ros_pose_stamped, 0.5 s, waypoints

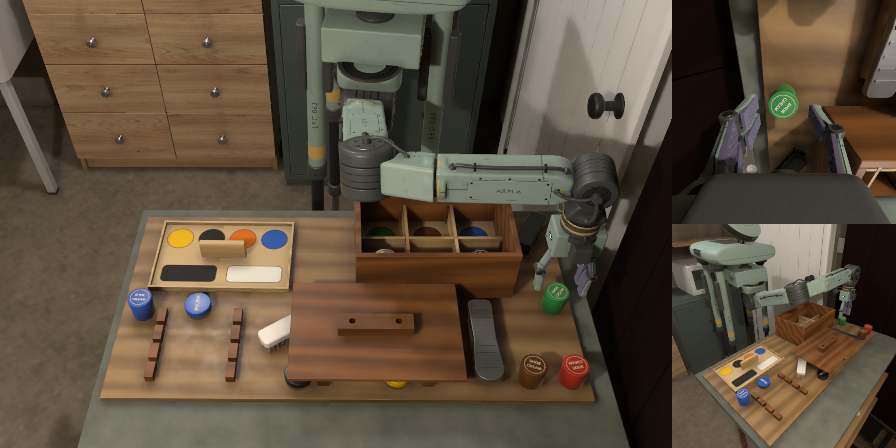R 594 395 87, 0 0 -100, 15 -99 0, 64. Base. Camera 1466 131 1097, -68 -11 -72, -15 99 -1
pose: {position: {x: 0.5943, y: 0.3950, z: 0.0868}, orientation: {x: -0.997, y: -0.075, z: 0.000, w: 0.001}}
gripper: {position: 0.0643}
base: {forward: 0.0000, left: 0.0000, turn_left: 0.000}

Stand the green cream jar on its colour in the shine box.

pose: {position: {x: 0.5937, y: 0.3964, z: 0.0534}, orientation: {x: -0.997, y: -0.075, z: 0.000, w: 0.000}}
gripper: {position: 0.0243}
